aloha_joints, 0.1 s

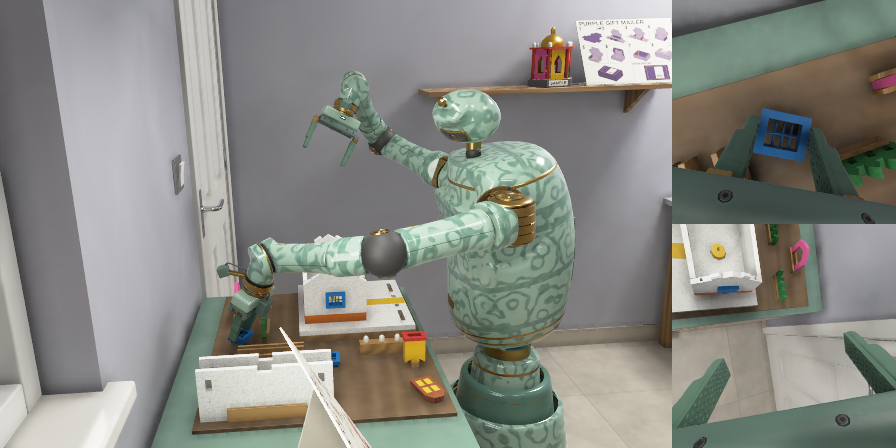R joints 121 59 -59 112 -118 123 98, 465 -241 1198, 45 29 -85, 87 9 49, 110. L joints 99 27 -99 67 104 -65 31, 698 154 852, 36 -20 -91, -49 -87 0, 46. Torso joints 238. Base. Camera 549 1469 1479, -6 -96 -28, -100 7 -3
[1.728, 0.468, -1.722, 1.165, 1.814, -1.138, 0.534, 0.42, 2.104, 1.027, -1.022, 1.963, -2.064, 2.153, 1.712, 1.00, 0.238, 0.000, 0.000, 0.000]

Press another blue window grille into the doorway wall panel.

[1.794, 0.480, -1.698, 1.188, 1.875, -1.226, 0.562, 0.38, 2.104, 1.028, -1.022, 1.964, -2.063, 2.152, 1.712, 1.00, 0.238, 0.000, 0.000, 0.000]
